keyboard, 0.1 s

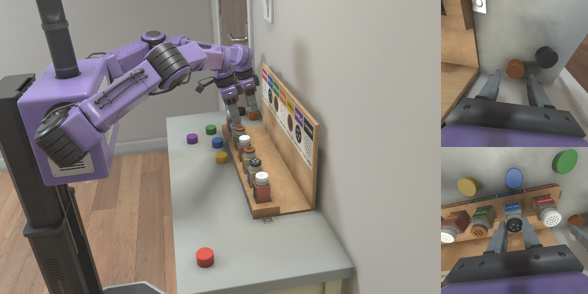R 12 548 1232, 20 98 4, -15 -1 99, 32. L 84 602 1451, 19 98 3, -14 0 99, 54. Base. Camera 660, -3 47 88, 100 7 0

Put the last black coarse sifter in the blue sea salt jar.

R> r4 x32
